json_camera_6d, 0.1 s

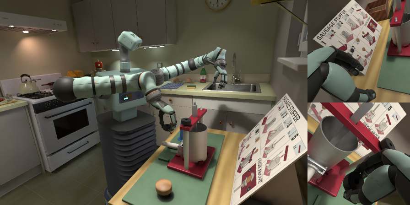R 54 97 656, 5 96 28, 74 15 -66, 27, tips 13 18 104, 18 58 105, 4 57 105. L 352 -93 920, -27 95 18, -27 -25 93, 39, tips 13 -13 104, 18 -65 106, 4 -65 105. Base. Camera 448, -6 -96 -28
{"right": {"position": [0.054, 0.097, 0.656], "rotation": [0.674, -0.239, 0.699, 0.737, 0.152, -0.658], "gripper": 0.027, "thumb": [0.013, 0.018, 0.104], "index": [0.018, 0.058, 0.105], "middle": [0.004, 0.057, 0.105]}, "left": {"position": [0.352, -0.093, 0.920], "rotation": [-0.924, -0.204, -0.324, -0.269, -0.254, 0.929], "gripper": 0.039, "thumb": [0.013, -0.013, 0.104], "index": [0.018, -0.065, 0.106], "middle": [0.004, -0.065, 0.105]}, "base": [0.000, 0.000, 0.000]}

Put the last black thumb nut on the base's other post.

{"right": {"position": [0.072, 0.071, 0.671], "rotation": [0.516, -0.265, 0.814, 0.855, 0.100, -0.510], "gripper": 0.012, "thumb": [0.014, 0.035, 0.100], "index": [0.017, 0.048, 0.103], "middle": [0.004, 0.051, 0.103]}, "left": {"position": [0.352, -0.093, 0.920], "rotation": [-0.924, -0.205, -0.324, -0.269, -0.254, 0.929], "gripper": 0.040, "thumb": [0.013, -0.013, 0.104], "index": [0.018, -0.066, 0.106], "middle": [0.004, -0.066, 0.105]}, "base": [0.000, 0.000, -0.001]}
